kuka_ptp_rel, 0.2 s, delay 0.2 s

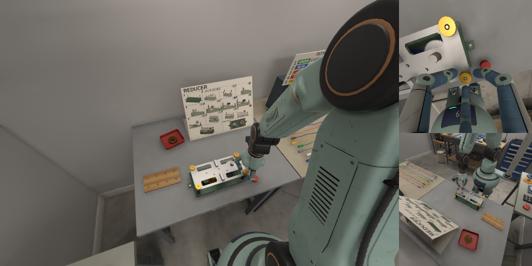R joints 11 17 136 3 22 115, 325 -63 89, 0 0 -100, -62 -79 0, 35, tips 0 -25 147, 22 12 147, -22 13 146. Torso joints 315. Base. Camera 46 197 715, 64 -11 -76, -17 -99 0

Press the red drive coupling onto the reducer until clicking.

PTP_REL {A1 3.35, A2 -1.28, A3 -0.34, A4 0.46, A5 1.61, A6 2.46}
GRIP(40.8)
